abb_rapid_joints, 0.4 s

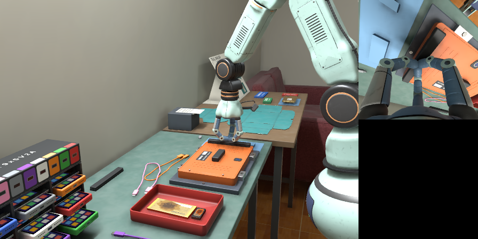R joints 21 10 129 7 32 -116, 317 -127 50, 0 0 -100, 1 100 0, 0, tips 0 -8 133, 6 3 134, -7 3 134. Torso joints 192. Base. Camera 43 994 445, 37 -89 -26, -93 -37 -3
MoveAbsJ [20.6,9.9,128.6,6.9,31.7,-115.7], vmax, fine, tool0;
g_MoveTo 0.0;
Set_thumb [0.0,-8.5,133.5];
Set_index [6.5,3.0,134.2];
Set_middle [-6.8,2.8,134.2];
Set_torso [191.8];
Set_base [0.0,0.0,0.0];

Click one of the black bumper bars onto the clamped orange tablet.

MoveAbsJ [20.5,12.2,128.7,7.3,29.4,-116.1], vmax, fine, tool0;
Set_thumb [0.0,-4.1,130.0];
Set_index [-1.8,-1.1,128.3];
Set_middle [1.7,-1.3,128.5];
Set_base [-0.1,0.0,0.0];
